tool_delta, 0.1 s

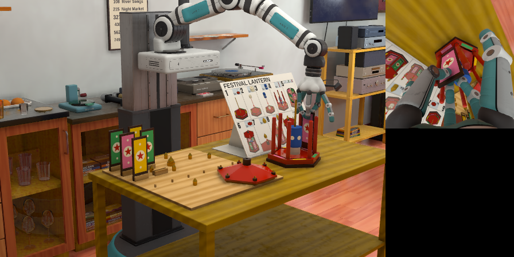R 438 437 1990, -7 100 -5, -83 -9 -55, 1, tips 0 -7 145, 89 -29 145, 6 8 147, -4 7 146, -90 -29 145. Base. Camera 605, 0 24 97, 100 0 0

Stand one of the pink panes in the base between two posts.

R500500505500500500536t503533469i500500500m480474475r521467463l499500500 B500500500
